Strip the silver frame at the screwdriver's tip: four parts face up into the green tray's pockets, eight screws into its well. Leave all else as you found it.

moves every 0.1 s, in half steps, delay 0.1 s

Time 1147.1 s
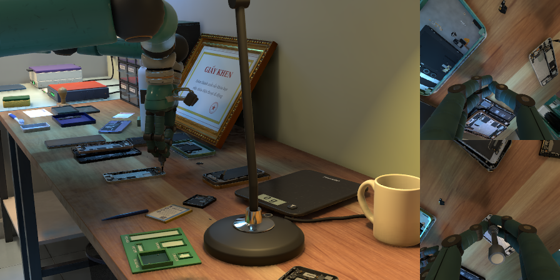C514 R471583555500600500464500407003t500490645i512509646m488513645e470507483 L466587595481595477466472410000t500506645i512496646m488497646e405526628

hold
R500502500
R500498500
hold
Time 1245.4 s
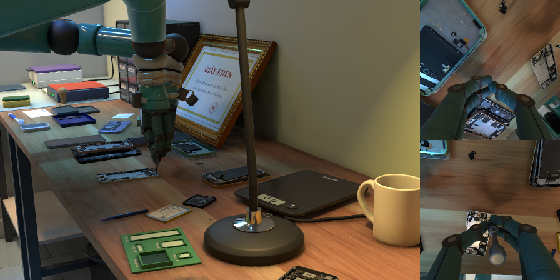C514 R467584554501600500555499416003t500491645i512509646m488513645e466490489 L466587595481595477466472410000t500506645i512496646m488497646e405526628

R500498500
hold
R498498500t500515493i500494498m500482492
R498500500t500514493i500495498
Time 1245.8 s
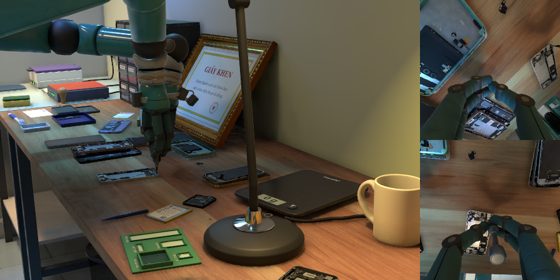C514 R467584554500600499555499416003t500491645i512509646m488513645e466490489 L466587595481595477467472410000t500506645i512496646m488497646e405526628

R500502500
R500504500
R500504500
hold
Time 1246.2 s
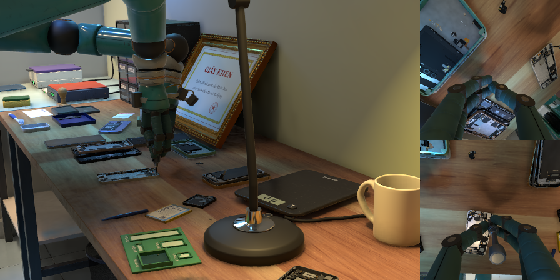C514 R467584554500600500555499416004t500490645i512509646m488513645e466490489 L466587595481595477466472410000t500506645i512496646m488497646e405526628

Rt500517491i500493497m500481491
Rt500519490i500491496m500479490
R500504498t500521489i500490496m500478490
hold
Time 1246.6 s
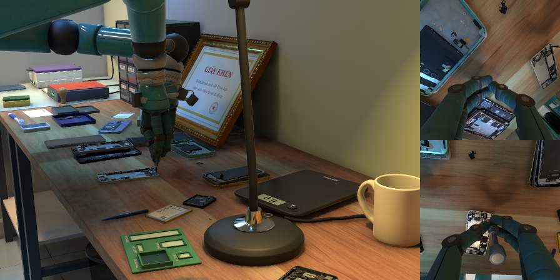C514 R467584554500600500555499416003t500491645i512509646m488513645e466490489 L466587595481595477467472410000t500506645i512496646m488497646e405526628

hold
hold
hold
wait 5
R500502500
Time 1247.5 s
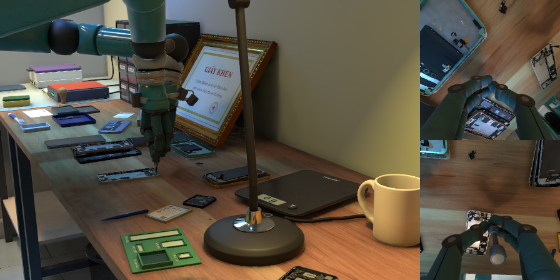C514 R467584554501600500555499416003t500491645i512509646m488513645e466490489 L466587595481595477466472410000t500506645i512496646m488497646e405526628

R500498500
hold
Rt500518490i500492496m500479490
R500502500t500514493i500495498m500482492
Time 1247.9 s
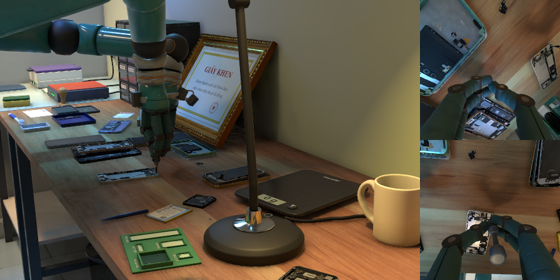C514 R467584554500600500555499416003t500491645i512509646m488513645e466490489 L466587595481595477467472410000t500506645i512496646m488497646e405526628

hold
R500504500
hold
Rt500515493i500494498
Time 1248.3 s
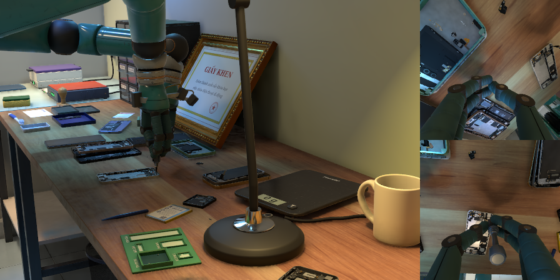C514 R467584554501600500555499416004t500490645i512509646m488513645e466490489 L466587595481595477466472410000t500506645i512496646m488497646e405526628

Rt500518491i500492497m500480491
Rt500520490i500490496m500478490
Rt500521489
Rm500478489
hold
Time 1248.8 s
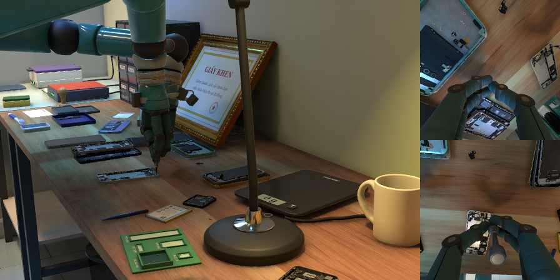C514 R467584554501600500555499416003t500491645i512509646m488513645e466490489 L466587595481595477466472410000t500506645i512496646m488497646e405526628

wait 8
R500504500500472502500
R498504500500440500500
R498504500500416500500e502506498
R496504499498402500500
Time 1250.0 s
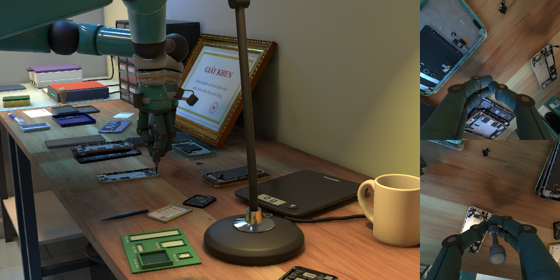C514 R466584554500600500576500435003t500491645i512509646m488513645e466491488 L466587595481595477466472410000t500506645i512496646m488497646e405526628

R496504499498398500500
R498504498500396500500
R497504496500396500500e503508493
R497504496498396500500
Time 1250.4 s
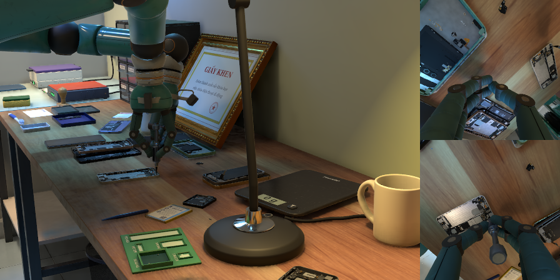C514 R466584554500600500599500513003t500491645i512509646m488513645e467493486 L466587595481595477467472410000t500506645i512496646m488497646e405526628

R497506496498394500500
R499506496498402500500
R499504496500440500500e503506495
R500504498500478500500
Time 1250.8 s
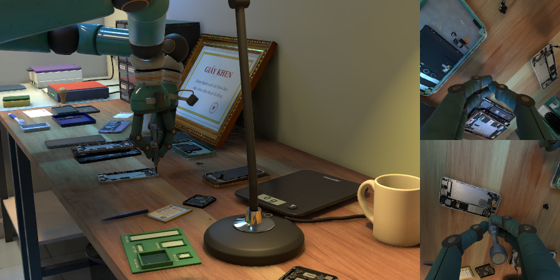C514 R465584554500600500572500570003t500491645i512509646m488513645e468495485 L466587595481595477467472410000t500506645i512496646m488497646e405525628

hold
hold
hold
hold
hold
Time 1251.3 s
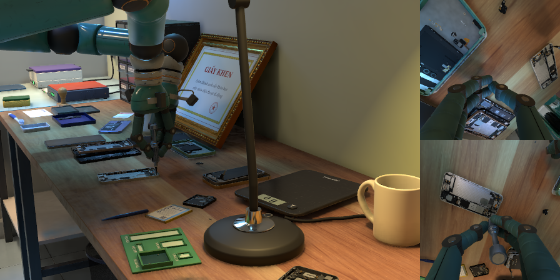C514 R465584554500600500570500571003t500491645i512509646m488513645e468495485 L466587595481595477467472410000t500506645i512496646m488497646e405525628

hold
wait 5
R500504498500470500500
R499504496500438500500
R501504496498416500500e503508495
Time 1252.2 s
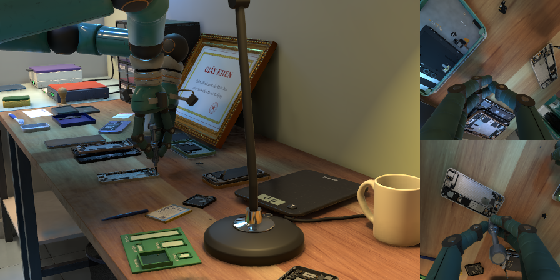C514 R465584553501600500559500581003t500491645i512509646m488513645e468495485 L466587595481595477466472410000t500506645i512496646m488497646e405525628

R501504496498404500500
R501504496498398500500e502506498
R501504496498394500500
R501504496498394500500
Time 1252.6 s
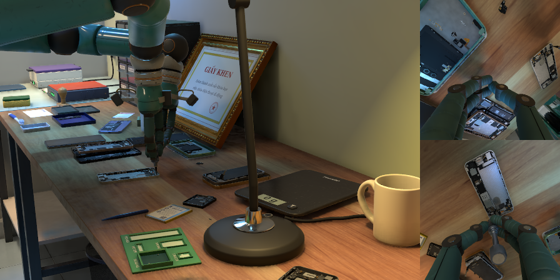C514 R466584553501600500483500599003t500491645i512509646m488513645e468497484 L466587595481595477466472410000t500506645i512496646m488497646e405526629

R504504497498396500500e502506498
R504504497498396500500
R504504497498402500500
R502504498500438502500
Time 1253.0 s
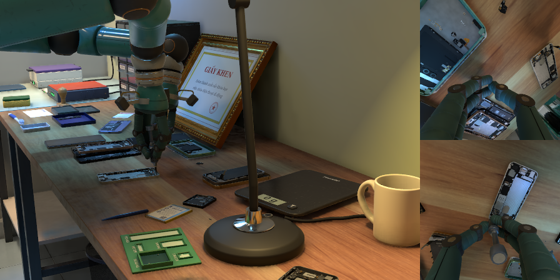C514 R466584552501600500426501567003t500491645i512509646m488513645e469498483 L466587595481595477466472410000t500506645i512496646m488497646e405526629

R502504500500476502500
hold
hold
hold
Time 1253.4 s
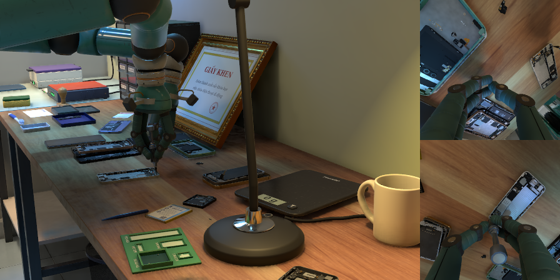C514 R466584552500600500414500552003t500491645i512509646m488513645e469499482 L466587595481595477466472410000t500506645i512496646m488497646e405526629

hold
hold
hold
hold
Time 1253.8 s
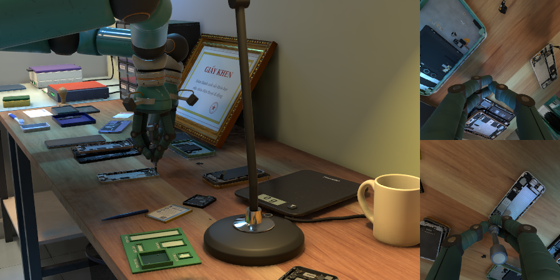C514 R466584552500600500414500552003t500491645i512509646m488513645e469499482 L466587595481595477467472410000t500506645i512496646m488497646e405526629

hold
hold
hold
hold
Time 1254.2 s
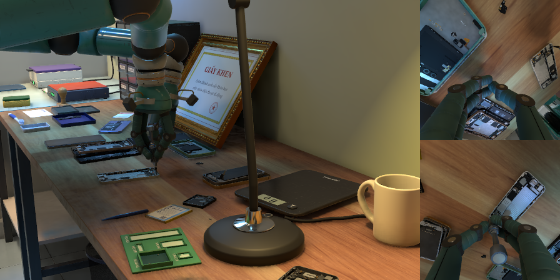C514 R466584552500600500414500552003t500491645i512509646m488513645e469499482 L466587595481595477466472410000t500506645i512496646m488497646e405526629

hold
R500504500500472500500e500500500
R502504500500440500500
R502504500498416500500e501504504
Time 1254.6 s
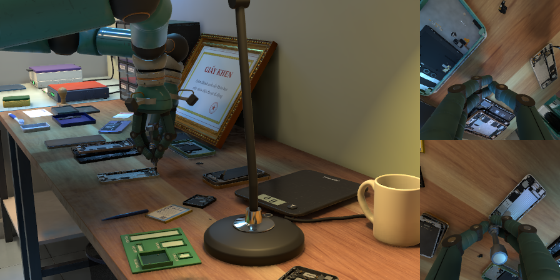C514 R467584552500600500408500539003t500491645i512509646m488513645e469499482 L466587595481595477466472410000t500506645i512496646m488497646e405526629

R502504500498404500500
R502504502500398500500
R504504501500396500500e501506504
R502504502498396500500
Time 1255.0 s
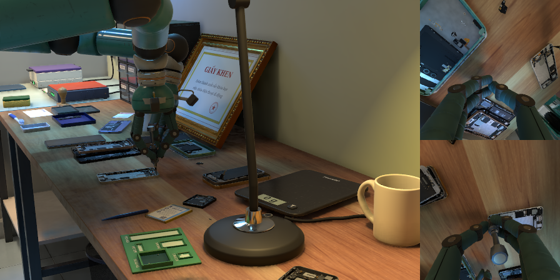C514 R467584552500600500404500470003t500491645i512509646m488513645e469501482 L466587595481595477467472410000t500506645i512496646m488497646e405526629

R501504504498396500500
R501504504500398500500e502510500
R500506502500404500500
R500504500500440500500
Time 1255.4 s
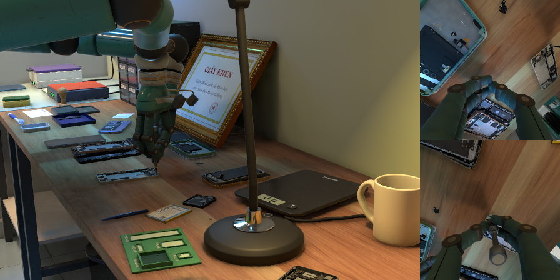C514 R468584553500600500451500413003t500491645i512509646m488513645e469502482 L466588595481595477466472410000t500506645i512496646m488497646e405526628

R500504500500476500500
hold
hold
hold
hold
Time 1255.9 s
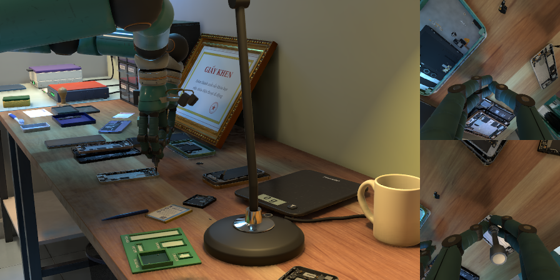C514 R468584553500600500468500405003t500491645i512509646m488513645e469502482 L466587595481595477466472410000t500506645i512496646m488497646e405526629

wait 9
R500502500
R500500500
R500498500
R500496500
R500492500t500515492i500494497m500482492
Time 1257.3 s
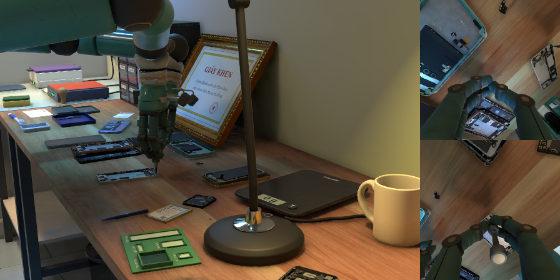C514 R467583553500600500468500405003t500491645i512509646m488513645e469502482 L466587595481595477466472410000t500506645i512496646m488497646e405526629

R500488500t500514493i500495498m500483493
R500486500500508500500
R500492498500542500500e498488500
R499498496500580500500e498488500
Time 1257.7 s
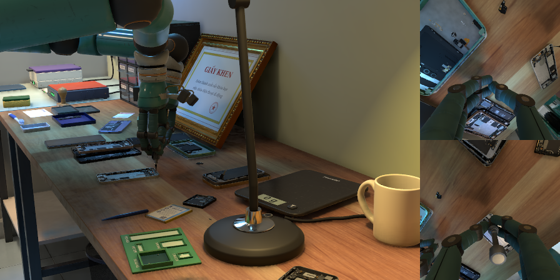C514 R468581553500600500462500407004t500490645i512509646m488513646e469501482 L466587595481595477466472410000t500506645i512496646m488497646e405526629

R499500496500600500500
R499500496500604500500t500517492i500493497m500481492e498490500
R499500496500602500500t500519490i500491496m500480490
R498498498500602500500t500521488i500489495m500478489
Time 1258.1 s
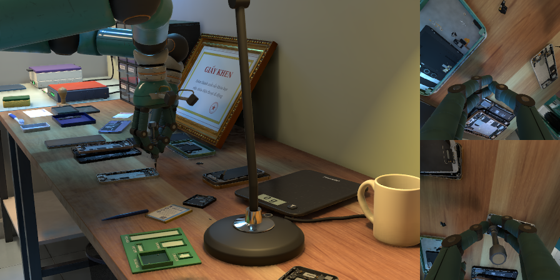C514 R467581552500600500411500455004t500491645i512509646m488513646e469499482 L466587595481595477467472410000t500506645i512496646m488497646e405525628

R498502498500604500500e498490502
R498500498502604500500t500521489
R496498499502602500500t500520489
R496500499500602502500e500494500
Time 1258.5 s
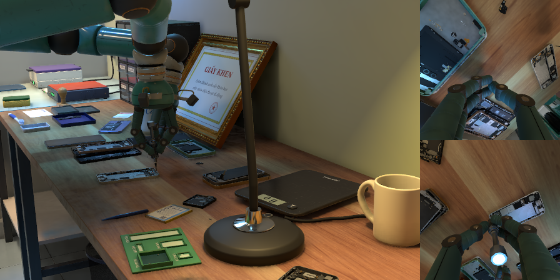C514 R467581552500600500404500529003t500491645i512509646m488513645e468497482 L466587595481595477467472410000t500506645i512496646m488497646e405526628

R496500501500604502500
R496500501500604500500e495488505
R496498503502602500500
R496500503502602500500
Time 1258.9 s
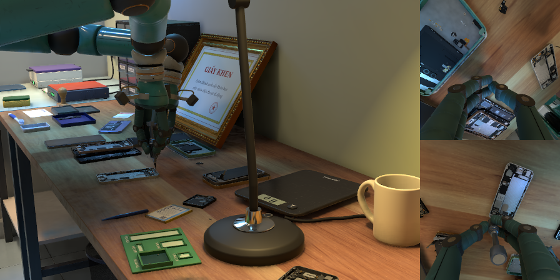C514 R466581552500600500450500587003t500491645i512509646m488513645e468495483 L466587595481595477466472410000t500506645i512496646m488497646e405526628

R498502500500604500500e497490507
R498500502500596500500
R501498504500560500500
R500500500500524500500
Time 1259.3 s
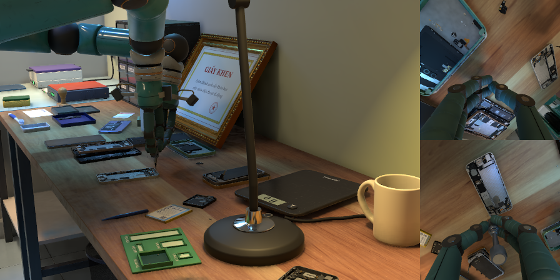C514 R466581553500600500512500599003t500491645i512509646m488513645e468494484 L466587595481595477467472410000t500506645i512496646m488497646e405526628

Rt500518491i500491497m500480491
Rt500514493i500495498m500483492
hold
hold
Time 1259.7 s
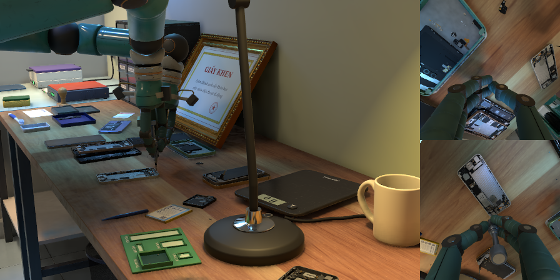C514 R466581552500600500523500597003t500491645i512509646m488513645e468494484 L466587595481595477467472410000t500506645i512496646m488497646e405526628

Rm500483493
hold
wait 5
R498500502500542500500
R499500504502586500500e497488505
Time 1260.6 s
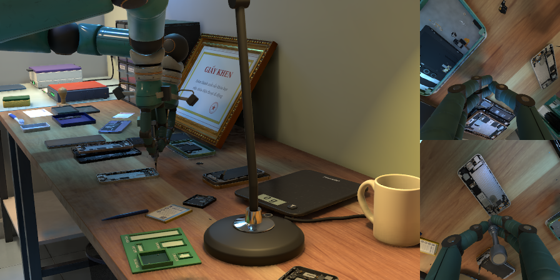C514 R465581553500600500534500594004t500491645i512509646m488513646e467494484 L466587595481595477467472410000t500506645i512496646m488497646e405526628

R501500504502604500500t500515493i500493497m500482492
R501498504500606500500t500517491i500491496m500480491
R501500504500604502500t500519490i500490496m500478490e496488511
R503500504502604500500t500521489i500489495m500478489
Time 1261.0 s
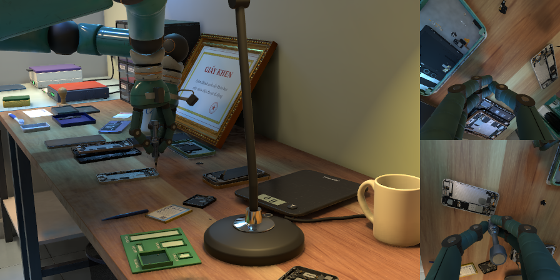C514 R465581553500600499585500552003t500491645i512509646m488513646e467492485 L466587595481595477467472410000t500506645i512496646m488497646e405526628

R503498504502606500500
R502498502502606500500e495486507
R504500501500604500500
R504500501500604500500
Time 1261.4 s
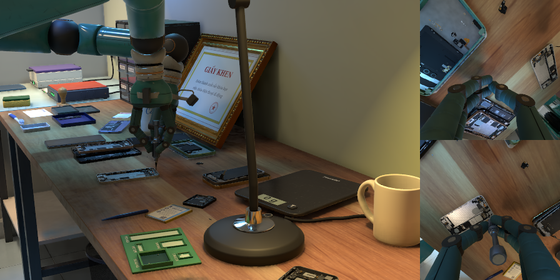C514 R466581554500600500595500469003t500491645i512509646m488513645e466488487 L466587595481595477466472410000t500506645i512496646m488497646e405526629

R504500501502606500500e495488507
R504500499502598500500
R500504500500562500500
R498510500500524500500
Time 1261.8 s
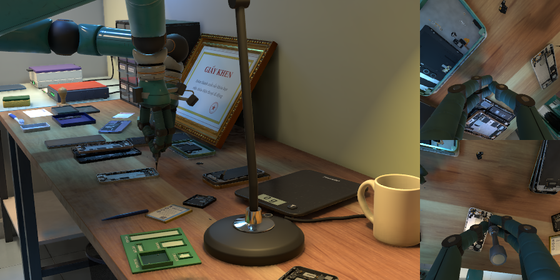C514 R467581554500600500557500418003t500491645i512509646m488513645e465487489 L466587595481595477466472410000t500506645i512496646m488497646e405526629

R500512500t500518491i500492497m500479491
R500510500t500514493i500495498m500483492
R500508500
hold
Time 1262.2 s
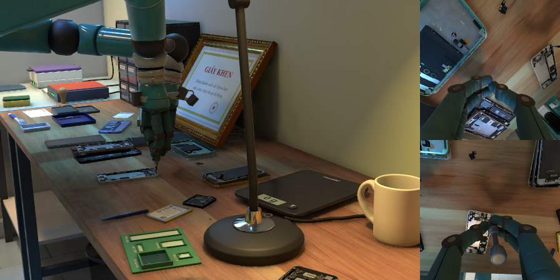C514 R467584554500600500555500417004t500490645i512509646m488513646e465488489 L466587595481595477466472410000t500506645i512496646m488497646e405526629

R500504500
hold
hold
Rt500516492i500493497m500481492
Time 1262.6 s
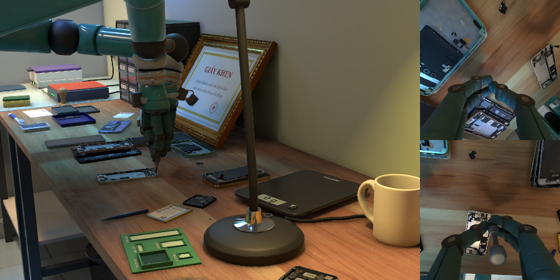C514 R467584554500600500555500417004t500490645i512509646m488513645e465488489 L466587595481595477467472410000t500506645i512496646m488497646e405526629

Rt500518490i500491496m500479490
Rt500521489i500489495m500478489
hold
Rt500520489
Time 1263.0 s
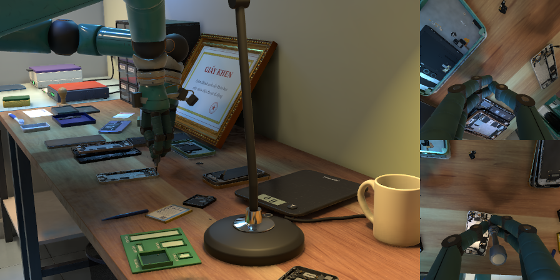C514 R467584554500600500555500417003t500491645i512509646m488513645e465488489 L466587595481595477467472410000t500506645i512496646m488497646e405526629

hold
hold
hold
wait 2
R500498500
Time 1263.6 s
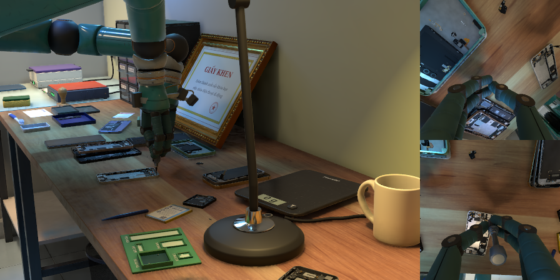C514 R467584554500600500555500417003t500491645i512509646m488513645e465488489 L466587595481595477466472410000t500506645i512496646m488497646e405526629

R500494500
R500494500t500518491i500492497m500480491
Rt500514493i500495498m500483492
hold
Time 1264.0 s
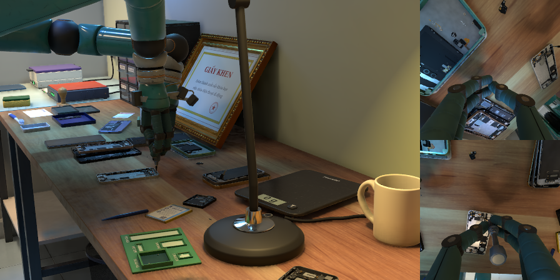C514 R467583554500600500555500417003t500491645i512509646m488513645e465488489 L466587595481595477466472410000t500506645i512496646m488497646e405526629

R500500498
R500502498m500483493
hold
R500504500
R500504500
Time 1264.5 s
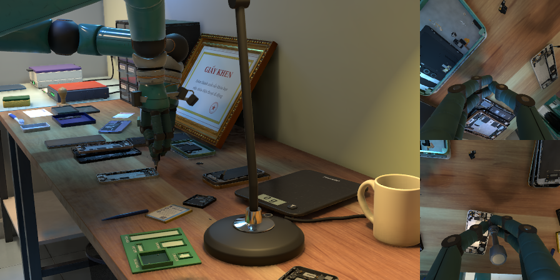C514 R467583554500600500555500417004t500490645i512509646m488513646e465488489 L466587595481595477466472410000t500506645i512496646m488497646e405526629

R500504500
R500504500
hold
Rt500516492i500493497m500481491
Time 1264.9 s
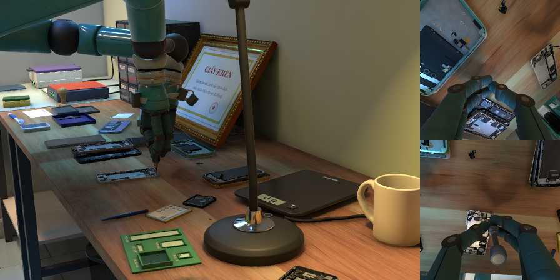C514 R467584554500600500555500417004t500491645i512509646m488513645e465488489 L466587595481595477467472410000t500506645i512496646m488497646e405526629

Rt500518490i500491496m500479490
Rt500520489i500489495m500478489
hold
Ri500490496
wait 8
R498504500500470500500e500500500
R496504501500436500500
R496504501498412500500
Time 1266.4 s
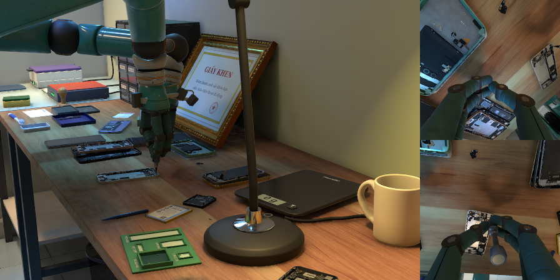C514 R466584554500600500562500421003t500491645i512509646m488513645e465488489 L466587595481595477466472410000t500506645i512496646m488497646e405526629

R496504499498398500500e504510497
R496504499498392500500
R495504497498390500500
R497504496498392500500e505514493
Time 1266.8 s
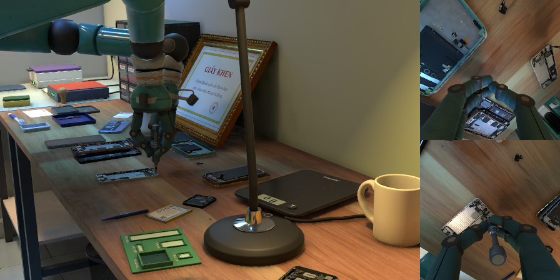C514 R466584554500600500598500480003t500491645i512509646m488513645e466490488 L466587595481595477466472410000t500506645i512496646m488497646e405526629

R497504496500392500500
R497504496500390500500
R499504494498390500500e503510493
R499504494498390500500
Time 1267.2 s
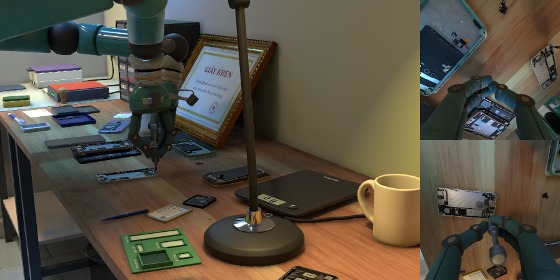C514 R465584554500600500577499564003t500491645i512509646m488513645e467493486 L466587595481595477467472410000t500506645i512496646m488497646e405526628

R499504494498390500500
R499504494498390500500e503510493
R499504496498398500500
R499504496498434500500
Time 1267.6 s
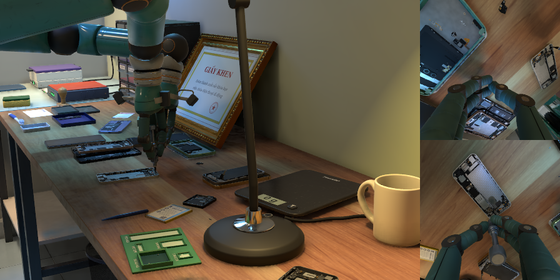C514 R465584553500600500509500600003t500491645i512509646m488513645e468495484 L466587595481595477466472410000t500506645i512496646m488497646e405525628

hold
hold
hold
hold
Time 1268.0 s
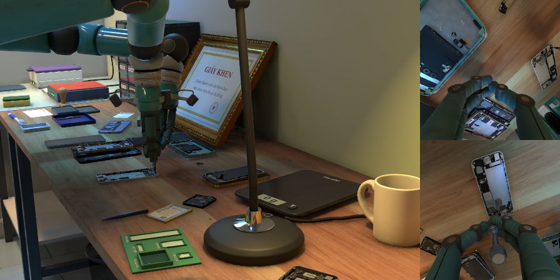C514 R465584552500600500489500599003t500491645i512509646m488513645e468496484 L466587595481595477467472410000t500506645i512496646m488497646e405526628

hold
hold
hold
hold
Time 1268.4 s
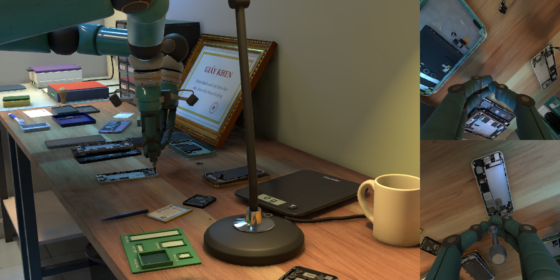C514 R465584552500600500489500599003t500491645i512509646m488513645e468496484 L466587595481595477466472410000t500506645i512496646m488497646e405526628

hold
hold
hold
hold
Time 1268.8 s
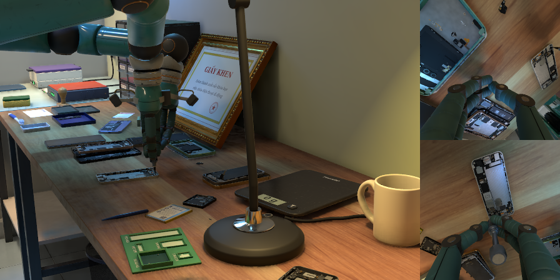C514 R465584552500600500489500599003t500491645i512509646m488513645e468496484 L466587595481595477466472410000t500506645i512496646m488497646e405526628

R502504498500472500500
R502504498500442500500e504506497
R502504498498422500500
R504504497498410500500e502506498
